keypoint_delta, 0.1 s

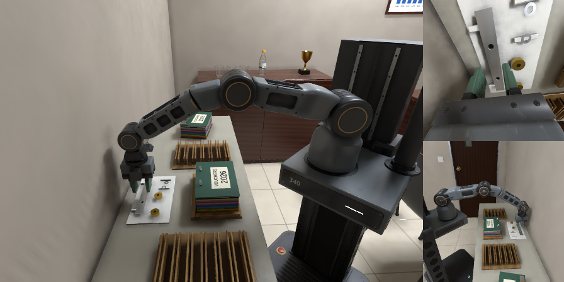R -239 515 656, 1 100 0, 100 -1 4, 35. Base. Camera 569, 0 46 89, 100 1 0

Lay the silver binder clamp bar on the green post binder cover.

R504517502 B500500500
